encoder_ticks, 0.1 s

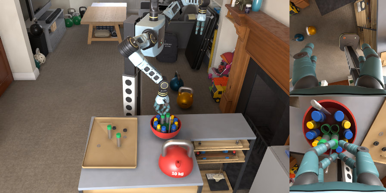R joints 29 110 -75 125 -102 44 -9, 248 -448 178, 0 0 -100, -84 -54 0, 5, tips 19 -13 129, 19 8 128, -19 8 128, -19 -8 128. L joints 151 67 -125 120 120 -99 138, 367 272 505, 0 0 -100, 0 -100 0, 112, tips 19 66 131, 19 -66 131, -19 -66 131, -19 66 131. Torso joints 770. Base. Camera 504 -1710 1158, -24 80 -56, 96 30 2
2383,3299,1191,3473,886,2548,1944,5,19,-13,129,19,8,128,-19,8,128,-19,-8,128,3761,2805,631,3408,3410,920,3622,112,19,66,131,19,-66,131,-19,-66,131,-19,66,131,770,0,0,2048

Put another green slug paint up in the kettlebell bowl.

2373,3386,1120,3449,977,2456,1792,0,18,-10,129,19,6,127,-19,6,127,-19,-6,127,3760,2804,631,3407,3410,920,3622,112,19,66,131,19,-66,131,-19,-66,131,-19,66,131,770,0,0,2048
